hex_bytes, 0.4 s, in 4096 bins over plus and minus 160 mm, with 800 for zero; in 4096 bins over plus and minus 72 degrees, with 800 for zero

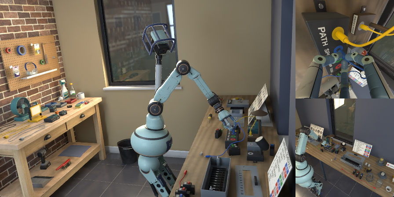R 551 806 1931, 43 76 -49, 47 -65 -59, 9, tips 0 -16 147, 9 5 144, -9 5 144. Base. Camera 908, -3 26 97, 100 10 0

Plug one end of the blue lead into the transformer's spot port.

7F878E8658D47F7802FFF8008008008008008007FF7EF7FA800800800
